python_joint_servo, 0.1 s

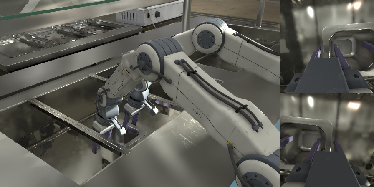R joints -11 60 76 -7 27 17, 872 -84 740, 29 0 -96, -1 -100 0, 44. L joints -12 61 74 -6 28 16, 873 70 739, 29 -1 -96, -2 -100 1, 44. Torso joints 627. Camera 220 621 1370, 58 -69 -44, -77 -64 -1
right.servo_j([-0.192, 1.053, 1.327, -0.124, 0.472, 0.305])
right.gripper.move(0.044)
left.servo_j([-0.211, 1.067, 1.300, -0.106, 0.487, 0.283])
left.gripper.move(0.044)
torso.move(0.627)

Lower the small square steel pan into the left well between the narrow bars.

right.servo_j([-0.194, 1.050, 1.329, -0.138, 0.474, 0.318])
left.servo_j([-0.214, 1.062, 1.303, -0.121, 0.490, 0.298])
